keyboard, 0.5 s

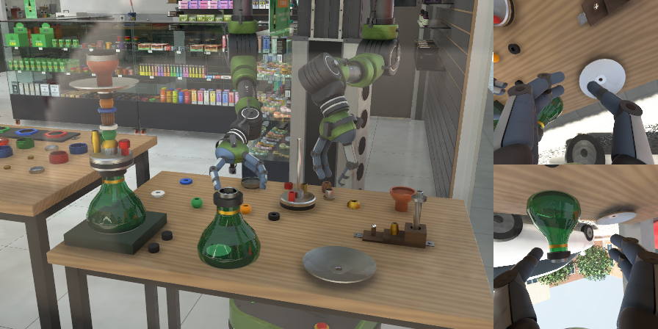R -17 441 1202, 20 47 -86, 97 0 23, 101, tips 0 -60 145, 12 58 146, -12 58 146. L 199 388 1108, -4 100 4, 61 6 -79, 34, tips 0 26 145, 12 -25 146, -12 -25 146. Base. Camera 1277, 0 31 95, 100 0 0

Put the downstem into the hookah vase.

L> d109 f6 w15 k1 q32 l1
